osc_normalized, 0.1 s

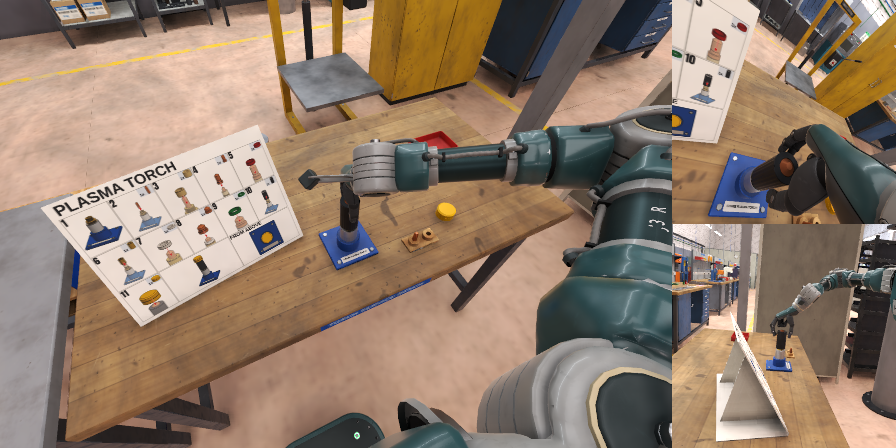R 504 -237 160, 0 1 -100, 95 -30 0, 53, tips 15 13 125, 24 81 126, 7 81 125, -10 40 66, -21 39 59. Base. Head -24 53. Camera 120 -35 659, 55 -24 -80, -40 -92 0

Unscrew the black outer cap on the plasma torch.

[0.002, 0.002, -0.001, 0.003, -0.001, -0.321, -0.10, 0.000, 0.000, 0.000, 0.000, 0.000, 0.000, 0.000, 0.000, 0.000, 0.000, 0.000, 0.000, 0.000, 0.000, 0.000, 0.000, 0.000, 0.000, 0.000, 0.000]
